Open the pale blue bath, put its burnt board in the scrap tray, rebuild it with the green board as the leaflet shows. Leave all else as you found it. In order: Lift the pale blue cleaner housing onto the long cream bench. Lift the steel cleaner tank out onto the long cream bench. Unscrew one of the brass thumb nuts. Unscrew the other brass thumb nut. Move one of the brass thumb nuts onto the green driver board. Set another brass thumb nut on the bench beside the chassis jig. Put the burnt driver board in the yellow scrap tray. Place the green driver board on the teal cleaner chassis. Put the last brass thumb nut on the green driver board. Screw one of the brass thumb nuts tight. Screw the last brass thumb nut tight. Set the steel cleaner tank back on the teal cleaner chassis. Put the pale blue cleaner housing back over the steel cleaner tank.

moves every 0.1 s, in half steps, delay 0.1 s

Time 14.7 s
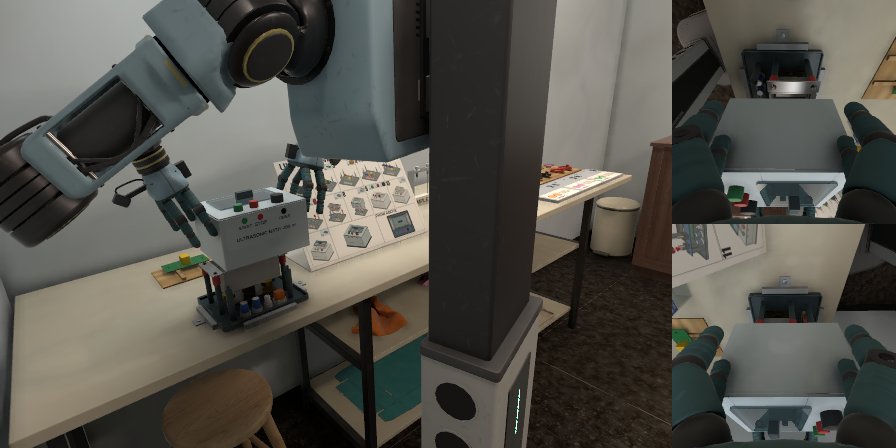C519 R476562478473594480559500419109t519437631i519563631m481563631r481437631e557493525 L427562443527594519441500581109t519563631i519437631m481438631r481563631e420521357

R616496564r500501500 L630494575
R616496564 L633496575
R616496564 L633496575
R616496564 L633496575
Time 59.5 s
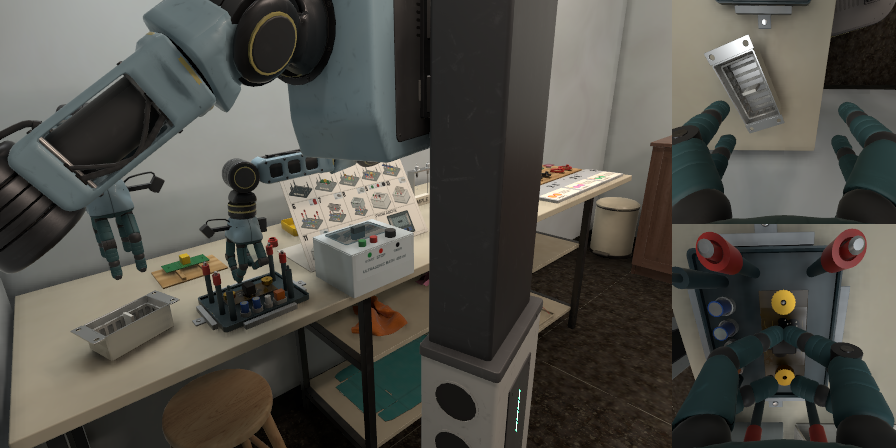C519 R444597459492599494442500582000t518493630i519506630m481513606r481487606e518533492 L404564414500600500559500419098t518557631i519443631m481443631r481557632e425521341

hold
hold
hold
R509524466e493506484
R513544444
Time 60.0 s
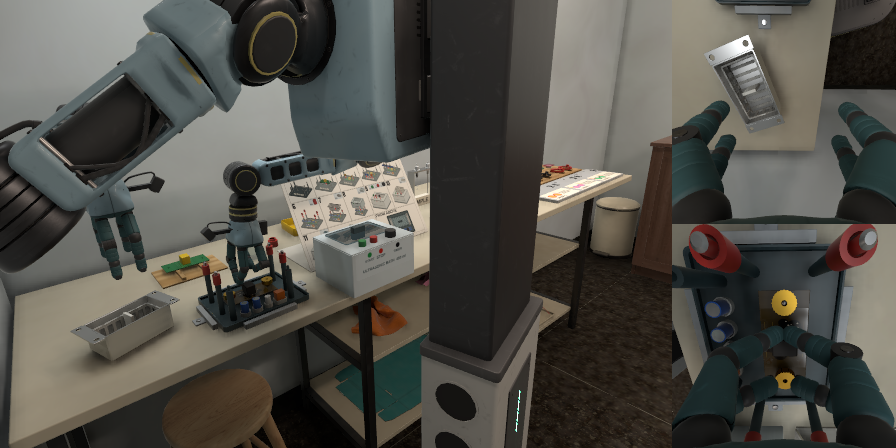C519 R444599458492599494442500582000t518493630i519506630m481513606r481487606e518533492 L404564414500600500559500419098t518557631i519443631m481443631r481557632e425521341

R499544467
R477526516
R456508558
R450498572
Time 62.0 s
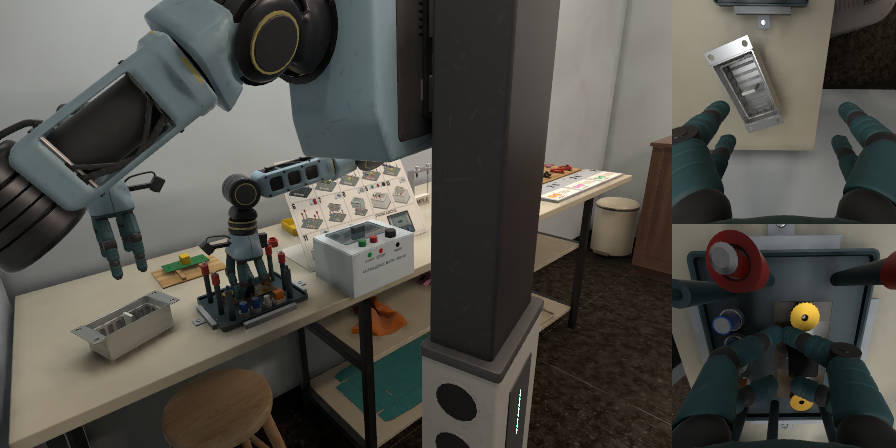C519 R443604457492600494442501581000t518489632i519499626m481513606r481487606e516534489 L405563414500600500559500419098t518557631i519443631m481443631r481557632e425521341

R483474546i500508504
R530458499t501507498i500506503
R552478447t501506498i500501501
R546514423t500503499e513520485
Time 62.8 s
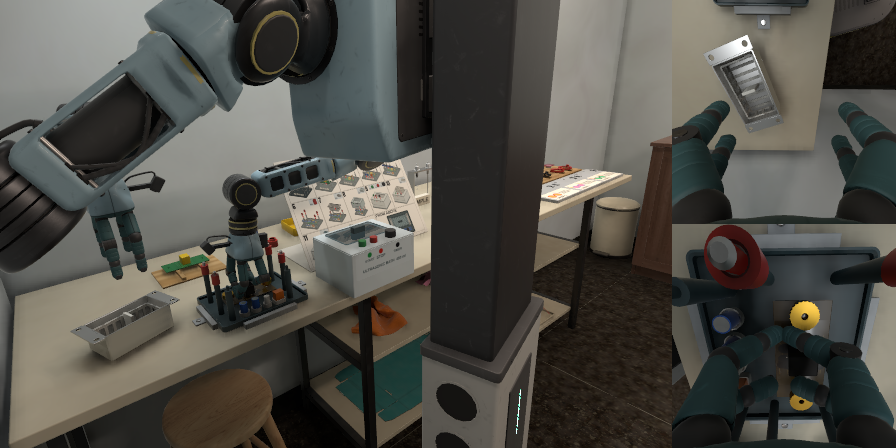C519 R443604455492599494442500581000t519491631i519502628m481513606r481487606e517534489 L405563414500600500559500419098t518557631i519443631m481443631r481557632e425521341

R483472543i500505503
R531454498t500506498
R554478446t500505499i500501500
R546516423t500503499
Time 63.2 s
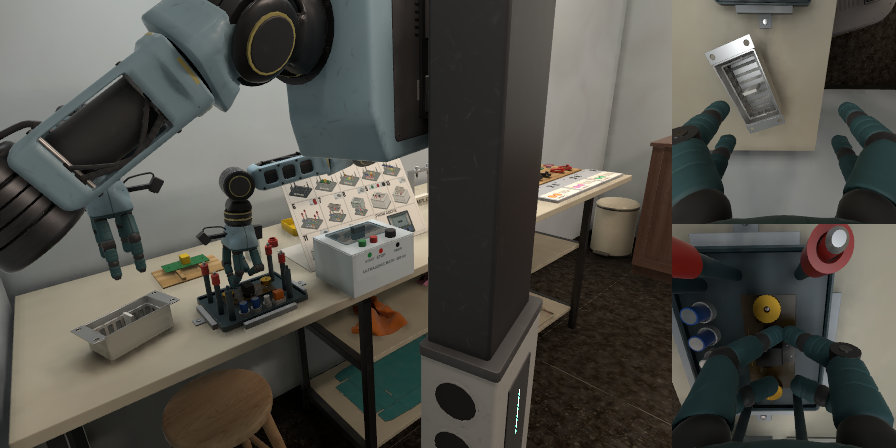C519 R441600461492599494442500581000t519494630i519506630m481513606r481487606e516532491 L404564414500600500559500419098t518557631i519443631m481443631r481557632e425521341

R512532455t500501500i500498499
R477524511
R453510558
R450498572
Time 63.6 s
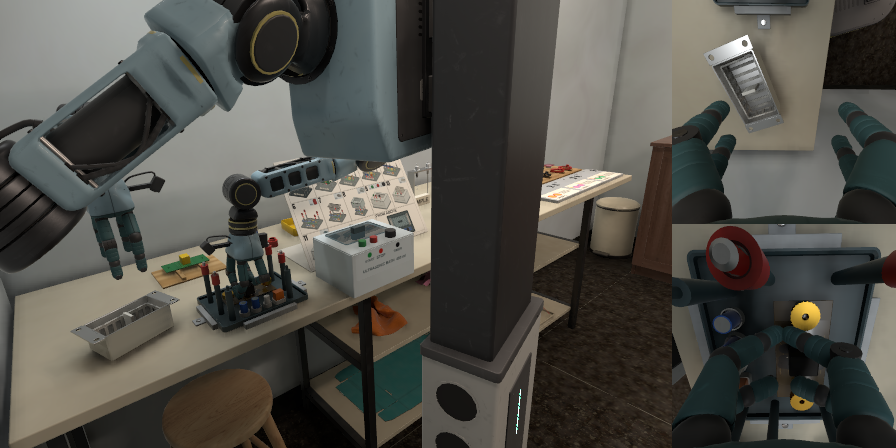C519 R443604457492600494442500581000t518490632i519500627m481513606r481487606e516534489 L405563414500600500559500419098t518557631i519443631m481443631r481557632e425521341

R483472543t500505498i500506503e494482522
R531456498t500506497i500505502e523494536
R552478447t501505497i500502501
R546516423t500503499i500499500
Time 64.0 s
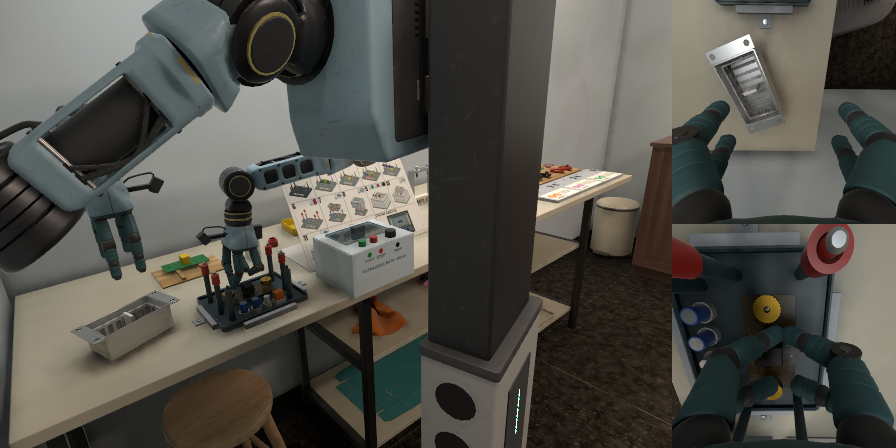C519 R441600461491599494442500581000t518494630i519506630m481513606r481487606e516532491 L404564414500600500559500419098t518557631i519443631m481443631r481557632e425521341

R512532455t500501500i500498499
R477524511
R453510558
R449498571i500499500
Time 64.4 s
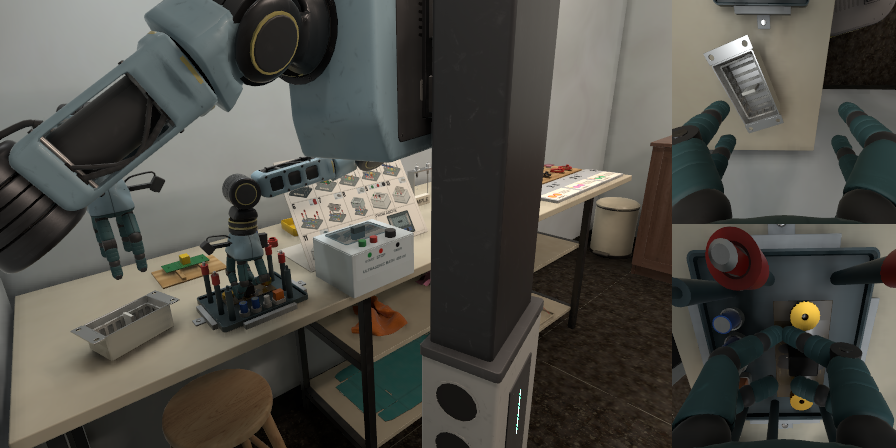C519 R443604455492599494442500581000t518491631i519502628m481513606r481487606e517534489 L405563414500600500559500419098t518557631i519443631m481443631r481557632e425521341

R479476542i500506503
R523458498t501506497i500505503
R542458480i500502501
R536472482t500502499i500499500
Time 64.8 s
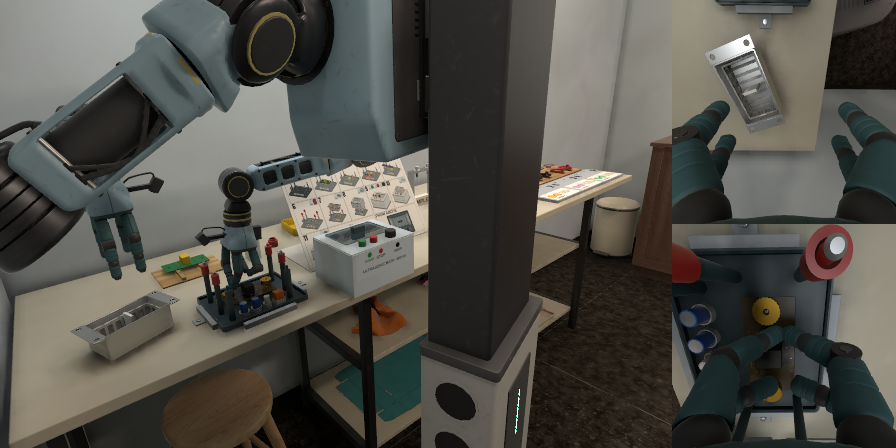C519 R440600461492599494442500581000t519494630i519507630m481513606r481487606e515532490 L404564414500600500559500419098t518557631i519443631m481443631r481557632e425521341

hold
Ri500497499
hold
hold
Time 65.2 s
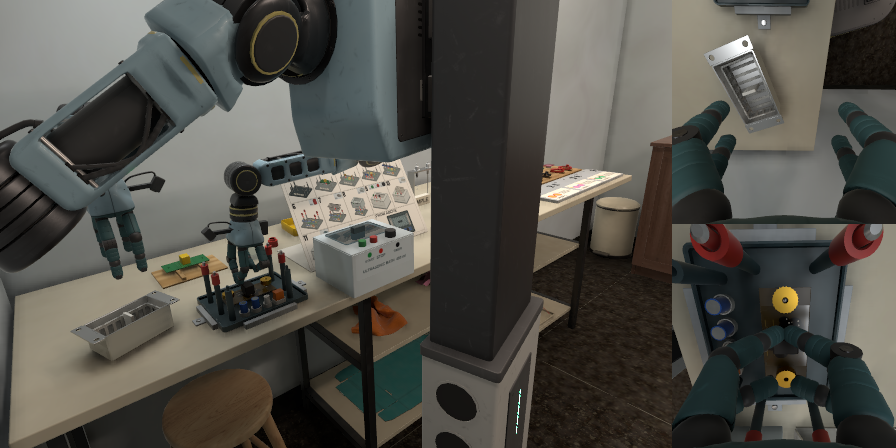C519 R444598459491599494442500581000t518493630i519507630m481513606r481487606e518533492 L404564414500600500559500419098t518557631i519443631m481443631r481557632e425521341

hold
R511520465e492506486
R514540442
R498540466
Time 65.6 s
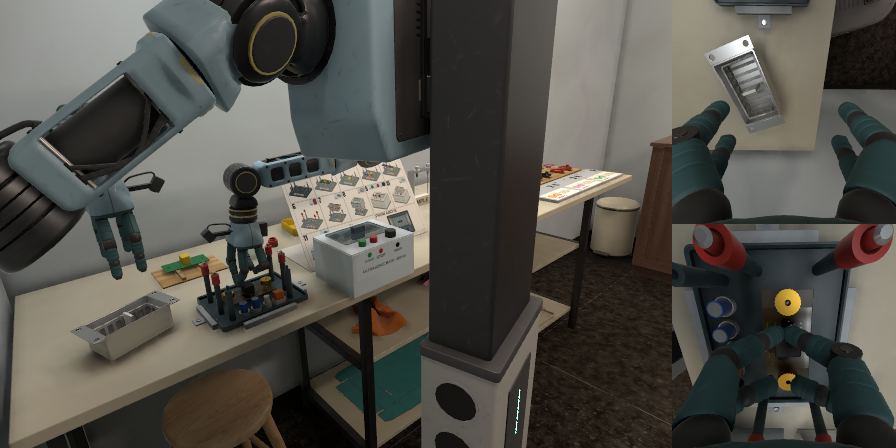C519 R444601456492599494442500581000t518493630i519507630m481513606r481487606e518534491 L404564414500600500559500419098t518557631i519443631m481443631r481557632e425521341

R474524516
R455510557
R450498572i500501500
R481474546t500506498i500509504
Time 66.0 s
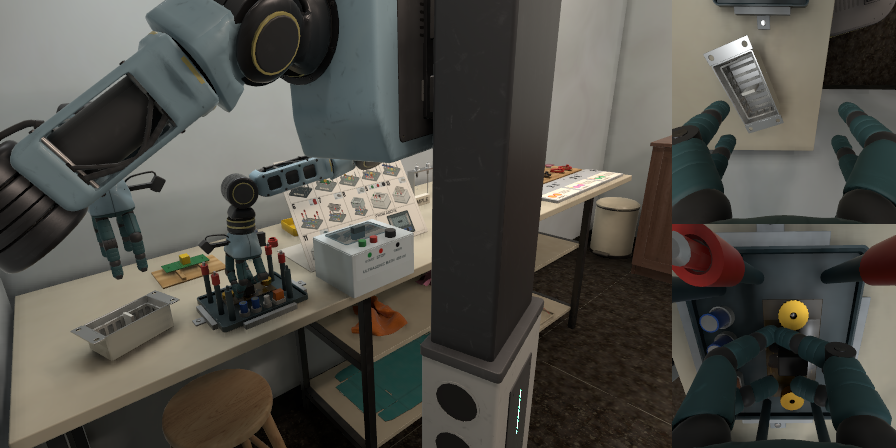C519 R440604460492599494442500581000t518489632i519502628m481513606r481487606e514533489 L405563414500600500559500419098t518557631i519443631m481443631r481557632e425521341

R526458498t501507497i500507502
R549478447t501505498i500502501
R546514423t500503499i500499500e513518485
R515530458t500501500i500497499
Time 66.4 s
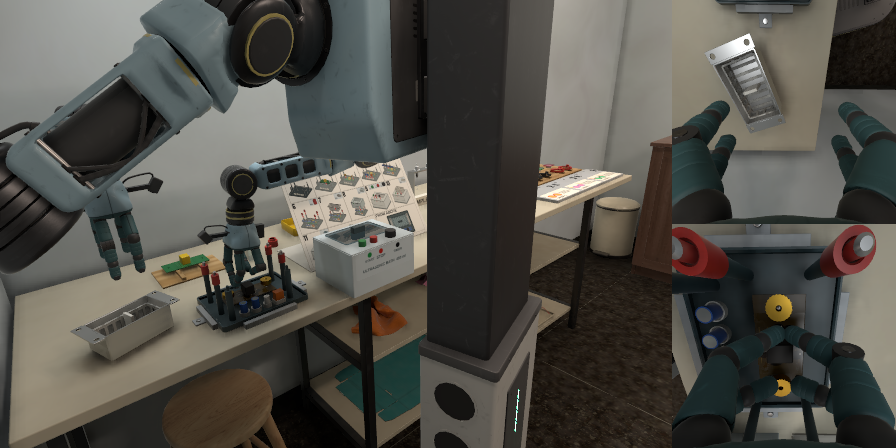C519 R443600458491599494442500581000t519494630i519508630m481513606r481487606e517533492 L404564414500600500559500419098t518557631i519443631m481443631r481557632e425521341

R480524514
R453510558
R447500572i500499500
R481474543i500507504
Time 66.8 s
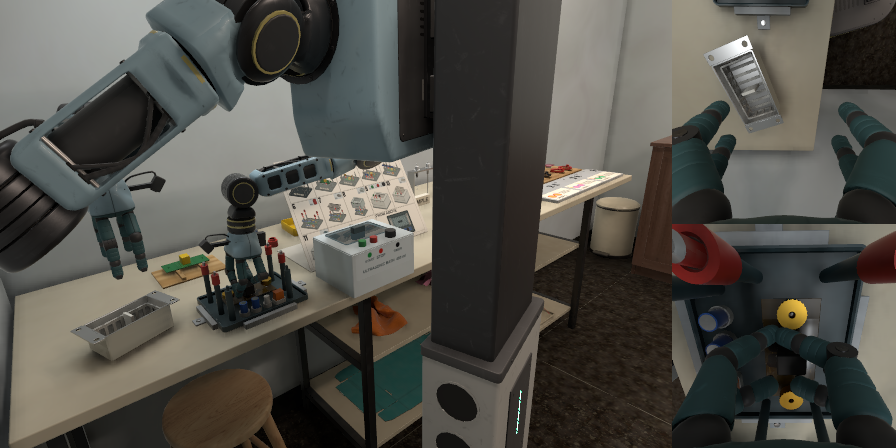C519 R441604459492599494442500581000t519489632i519501627m481513606r481487606e516533489 L405563414500600500559500419098t518557631i519443631m481443631r481557632e425521341

R528456495t500508497i500504502
R551478446i500501501
R546514423t500503498i500499500e513518485
R514530456t500501499i500498499e491508476
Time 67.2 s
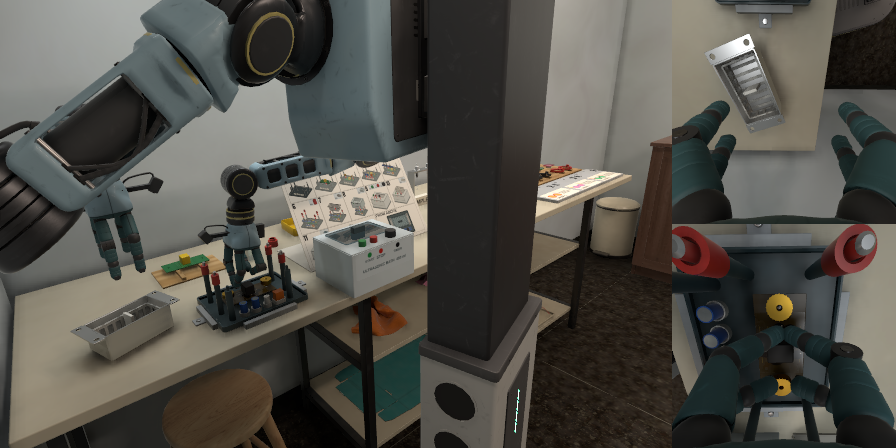C519 R443600458491599494442500581000t518494631i519507630m481513606r481487606e517533492 L404564414500600500559500419098t518557631i519443631m481443631r481557632e425521341

R478524512e478494485
R453510558e469482494
R449498574e470478501
R481472546i500510505e495484518
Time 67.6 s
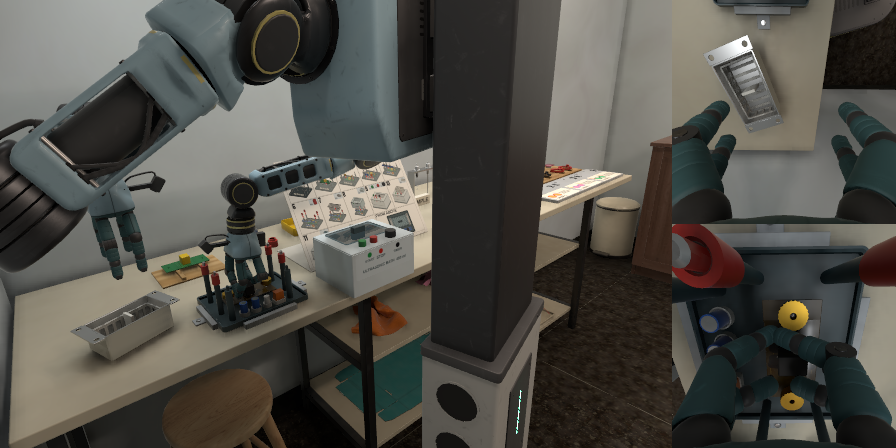C519 R440603460492599494442500581000t518488632i519501627m481513606r481487606e514532489 L405563414500600500559500419098t518557631i519443631m481443631r481557632e425521341

R527458496t500508497i500509505e523498530
R551478446t501506498i500503502
R547516422t500503499i500499500
R514530456t500501500i500497498
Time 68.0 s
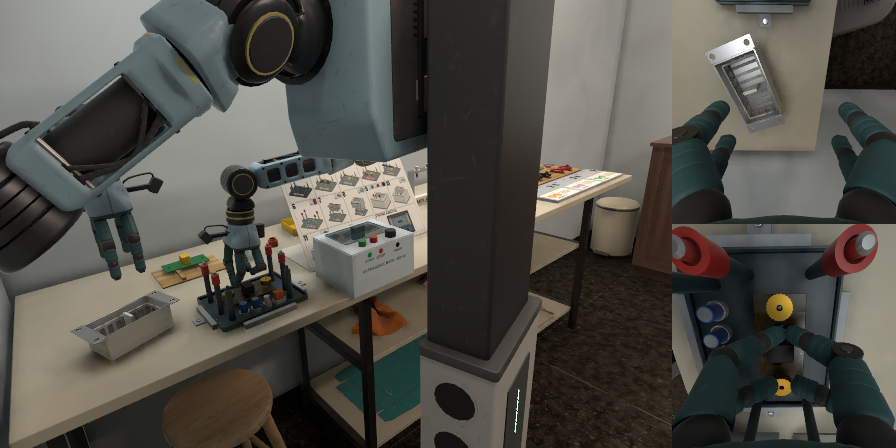C519 R443600458491599494442500581000t519494630i519508631m481513606r481487606e517532492 L404564414500600500559500419098t518557631i519443631m481443631r481557632e425521341

R478524512
R453510558i500497499
R447498572i500499500
R479474545i500507504
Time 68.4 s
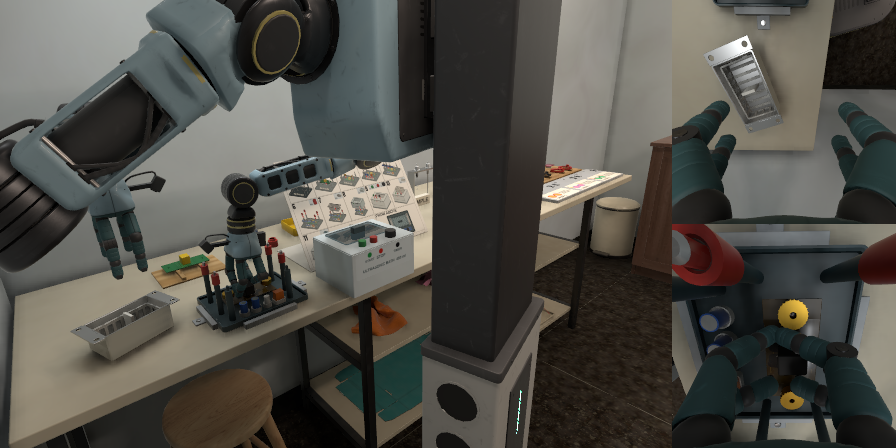C519 R440603460492599494442500581000t518489632i519503628m481513606r481487606e514532489 L405563414500600500559500419098t518557631i519443631m481443631r481557632e425521341

R527456496t501507497i500505502
R551478446t501506497i500501501
R546514423t500503499i500499500
R515532458i500498499e491510476
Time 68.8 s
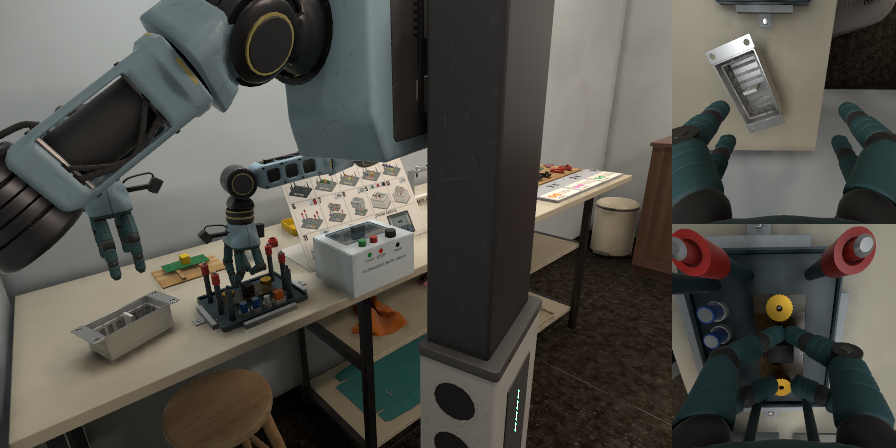C519 R443600458491599494442500581000t519494630i519507630m481513606r481487606e517533492 L404564414500600500559500419098t518557631i519443631m481443631r481557632e425521341

R480524514t500501500e476492487
R453510558
R447498572
R481472546i500509505
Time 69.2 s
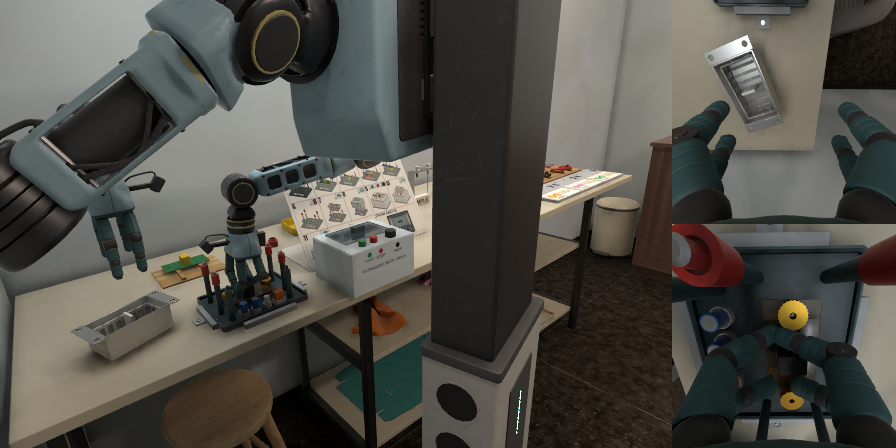C519 R440603460492599494442500581000t518489632i519501627m481513606r481487606e514532489 L405563414500600500559500419098t518557631i519443631m481443631r481557632e425521341

R526456498t500508497i500508504
R551478446t501507497i500502501
R547516422t500503498i500499500
R514532456t500501499i500497499
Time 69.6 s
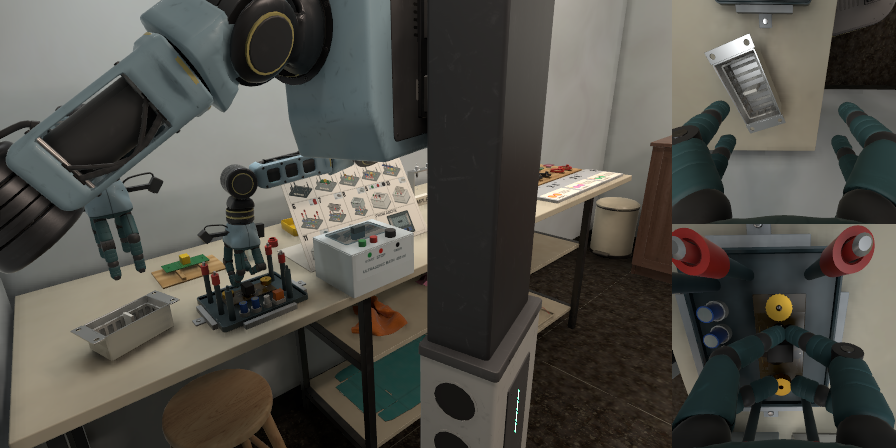C519 R443600458491599494442500581000t519495630i519508630m481513606r481487606e517532492 L404564414500600500559500419098t518557631i519443631m481443631r481557632e425521341

R480524514
R453510558t500501500i500497499
R447500572
R475478543i500507503e487480518
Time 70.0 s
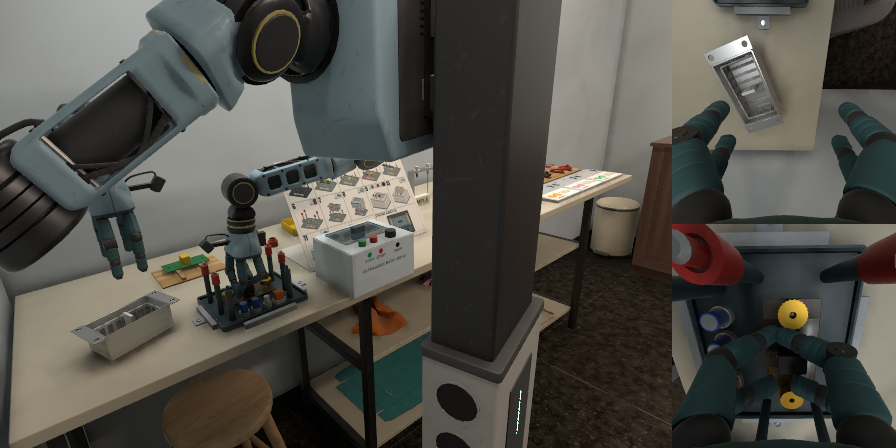C519 R440604460492599494442500581000t518490631i519502628m481513606r481487606e515533489 L405563414500600500559500419098t518557631i519443631m481443631r481557632e425521341

R517460498t500507498i500506503
R537460478t501507497i500502501
R534472481t500503498i500499500
Rt500501499
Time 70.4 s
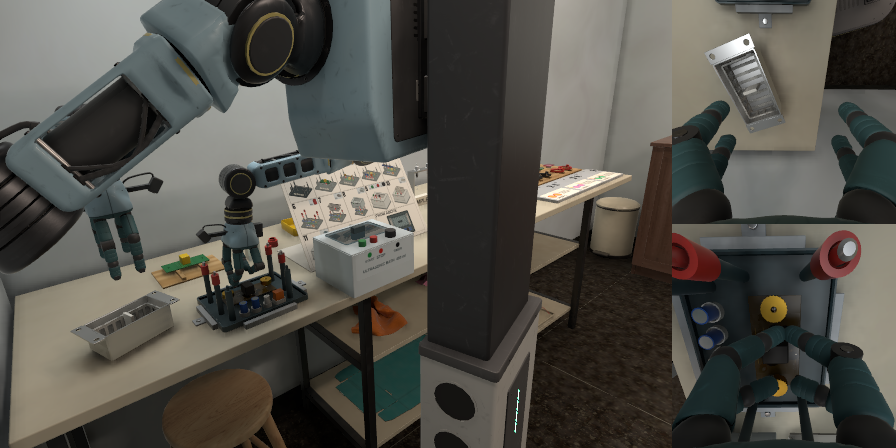C519 R442598460491599494442500581000t519495630i519508630m481513606r481487606e517532493 L404564414500600500559500419098t518557631i519443631m481443631r481557632e425521341

hold
Rt500501500i500497499
hold
hold
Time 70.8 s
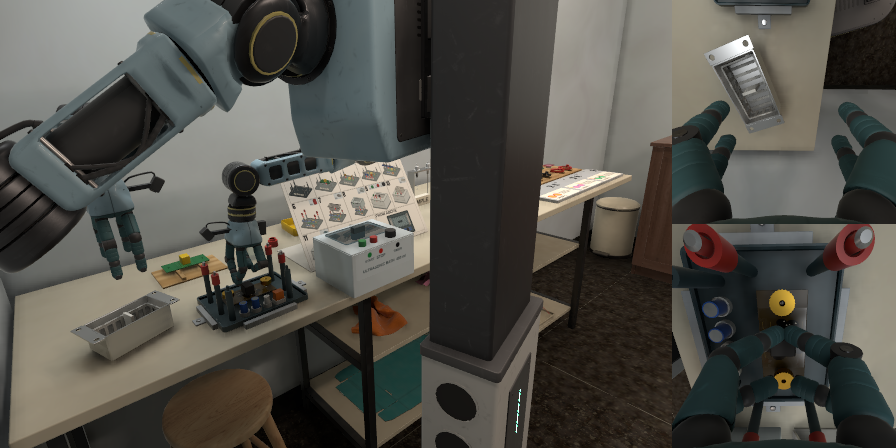C519 R443598460491599494442500581000t518493631i519507630m481513606r481487606e517532493 L404564414500600500559500419098t518557631i519443631m481443631r481557632e425521341

R514520465i500498499
R518538441
R502538465
R478524515
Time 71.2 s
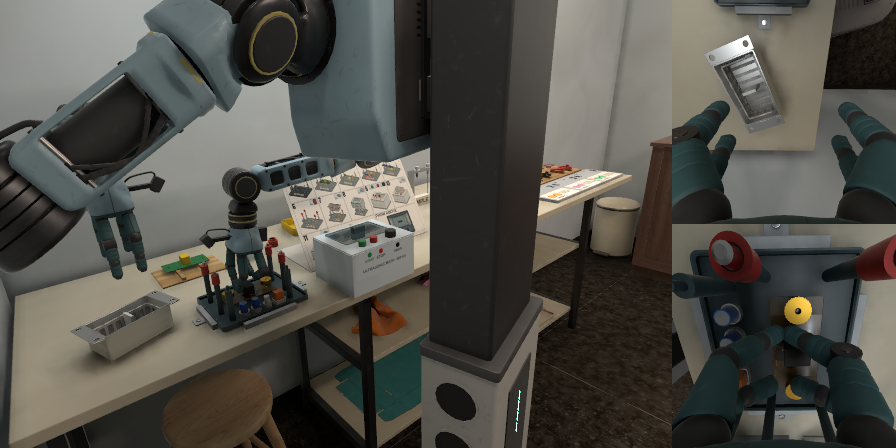C519 R444602454492599494442500581000t518493631i519507630m481513606r481487606e517534489 L404564414500600500559500419098t518557631i519443631m481443631r481557632e425521341

R456508558
R449500574
R479474548i500511505
R524458499t500508497i500510504
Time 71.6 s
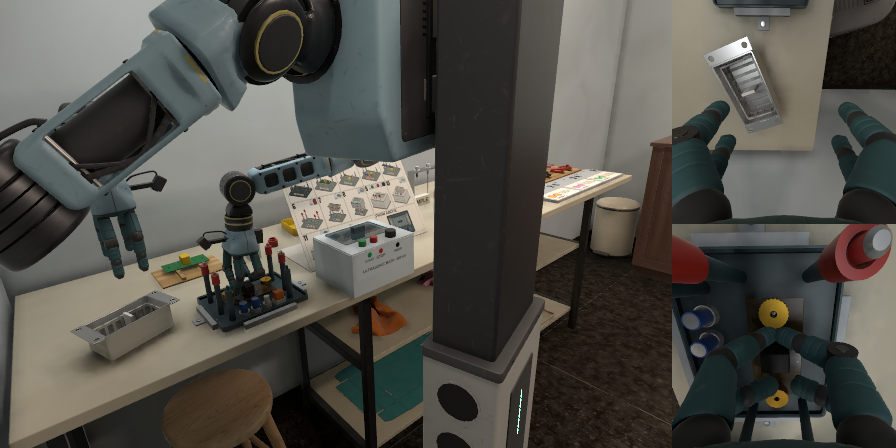C519 R438603462492599493442500581000t518491632i519503628m481513606r481487606e514532489 L405564414500600500559500419098t518557631i519443631m481443631r481557632e425521342

R549478447t501506497i500503501e528510515
R547514422t500503499i500498500
R515530455t500501500i500496499
R480524511
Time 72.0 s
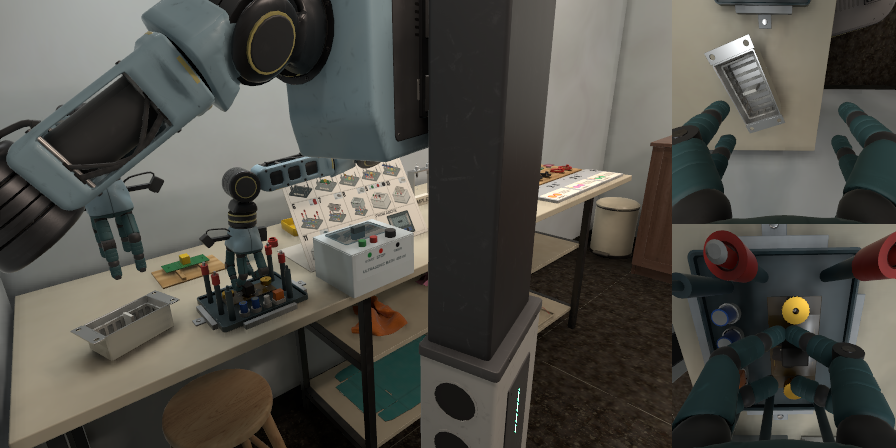C519 R444601455491599494442500581000t519494630i519508630m481513606r481487606e517533491 L404564414500600500559500419098t518557631i519443631m481443631r481557632e425521341

R453510558t500501499
R446500574
R478474546i500509504
R526458498t501508497i500507503
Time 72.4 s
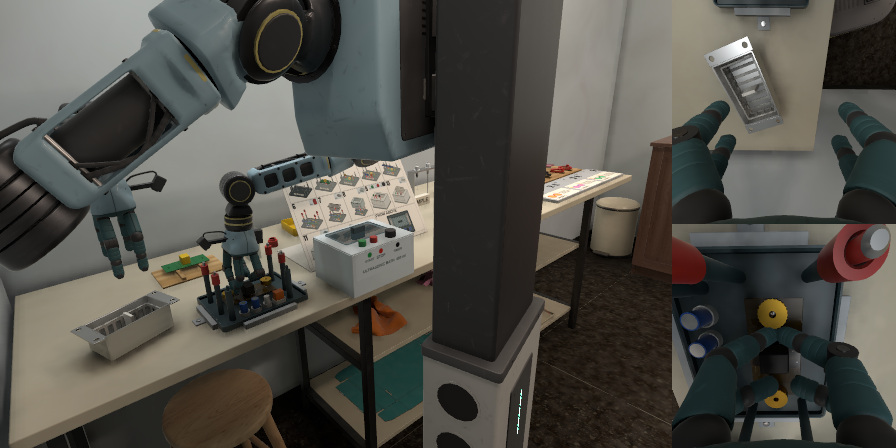C519 R439603462492599494442500581000t518490632i519503628m481513606r481487606e514532489 L405563414500600500559500419098t518557631i519443631m481443631r481557632e425521342

R551478446t501507497i500502501
R547514422t500503499i500499500e512520486
R514530456i500497499
R480522514
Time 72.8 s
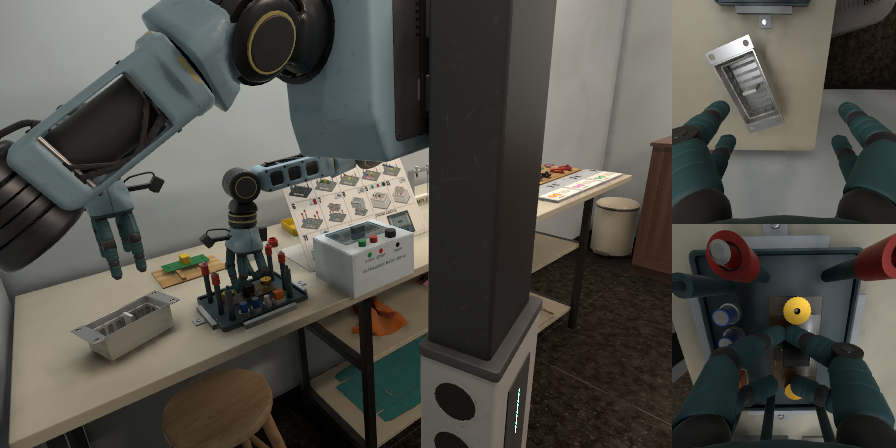C519 R444601454491599494442500581000t519494630i519508630m481513606r481487606e517533491 L405564414500600500559500419098t518557631i519443631m481443631r481557632e425521341

R453510558t500501500
R446500574t500502499
R478474546i500509504
R526458498t500509497i500508504
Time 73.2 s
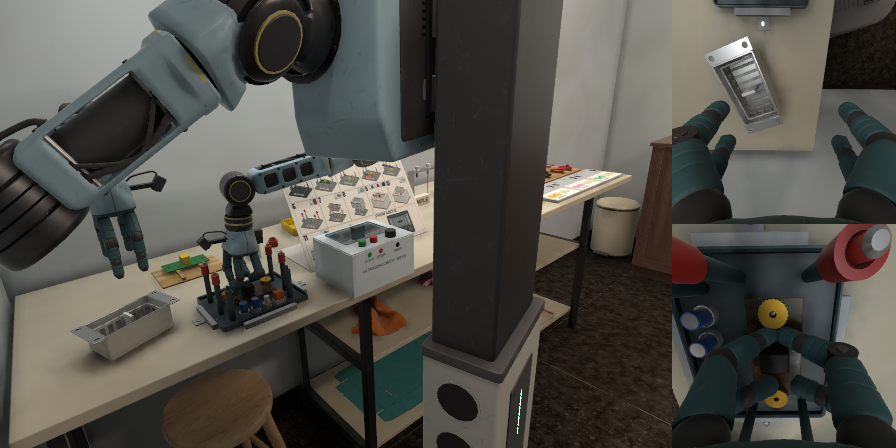C519 R439603462492599494442500581000t518489632i519502628m481513606r481487606e514532489 L405563414500600500559500419098t518557631i519443631m481443631r481557632e425521342

R551478446t501507497i500502501
R547514422t500503499i500499500
R514530456
R480522514i500497499e476492487
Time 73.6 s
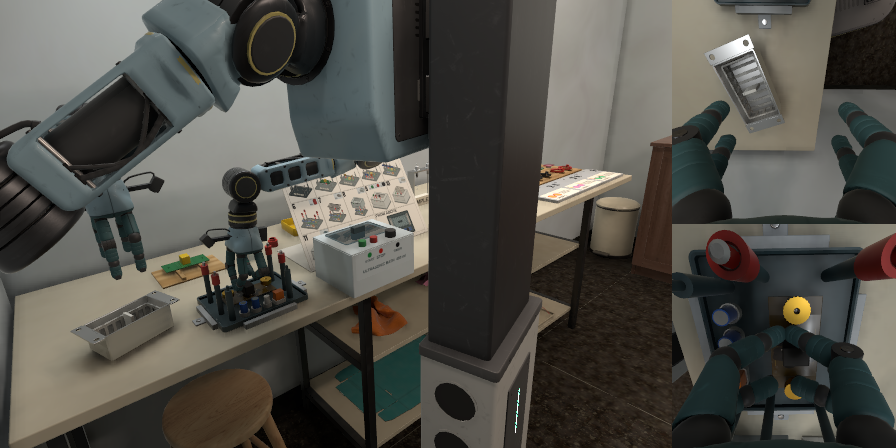C519 R444601454491599494442500581000t519494630i519508630m481513606r481487606e517534491 L404564414500600500559500419098t518557631i519443631m481443631r481557632e425521341

R453510558t500501499
R446500574t500502499i500499500
R478474546i500508504
R526456498t501508497i500507503
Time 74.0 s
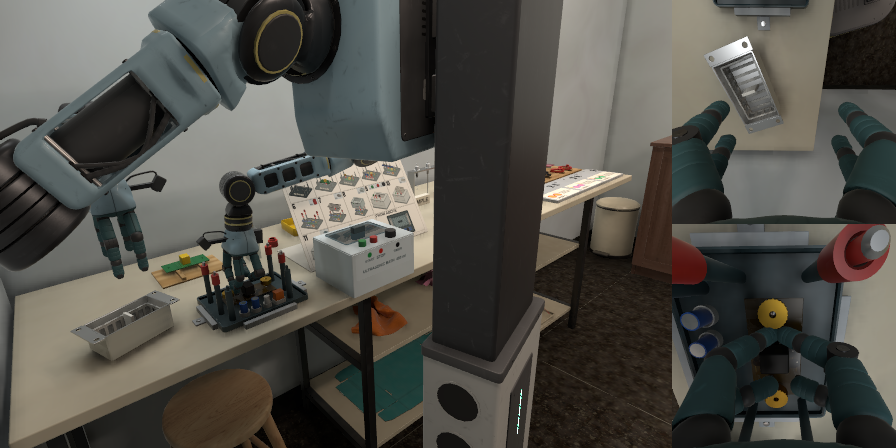C519 R439603462492599494442500581000t518490632i519503628m481513606r481487606e514532489 L405563414500600500559500419098t518557631i519443631m481443631r481557632e425521342

R552478447t501507497i500502501
R547516422t500504499
R514530456t500501500i500497499
R478524512
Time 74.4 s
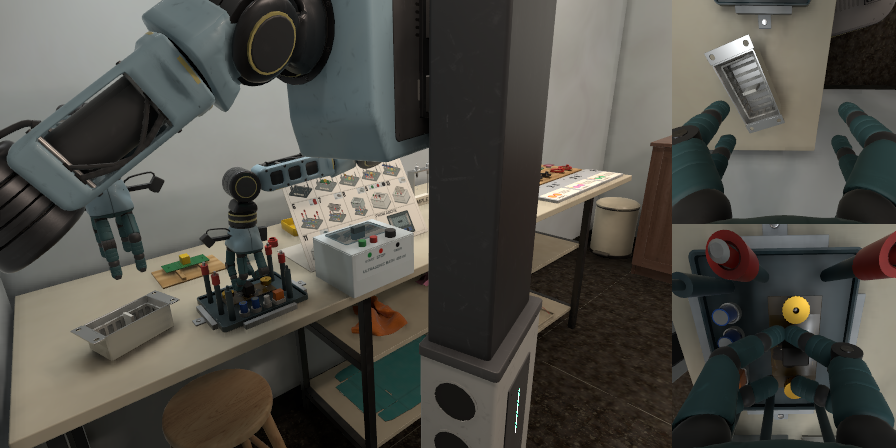C519 R444602454491599494442500581000t519494631i519507630m481513606r481487606e517534489 L405563414500600500559500419098t518557631i519443631m481443631r481557632e425521341

R453510558
R447500572
R479474545i500510505e492480521
R527458496t500507497i500507503
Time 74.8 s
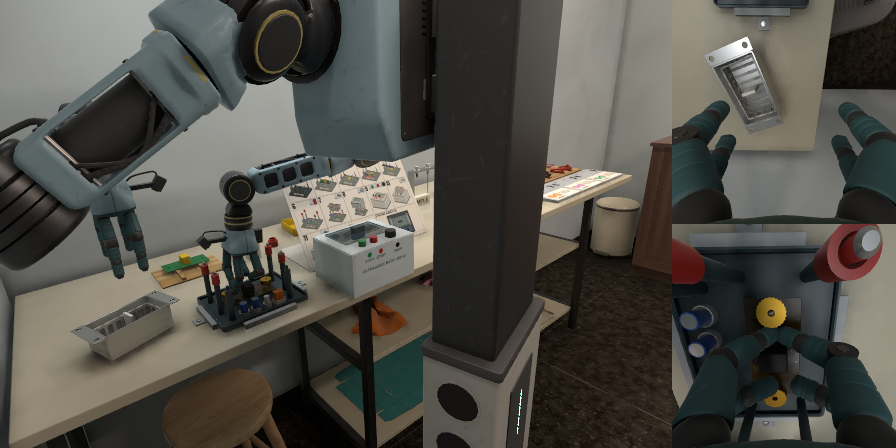C519 R439603462492599494442500581000t518490632i519503628m481513606r481487606e514532489 L405563414500600500559500419098t518557631i519443631m481443631r481557632e425521342

R551478446t500505498i500502501
R547516422t500502499i500499499
R514530456i500497499
R480524514
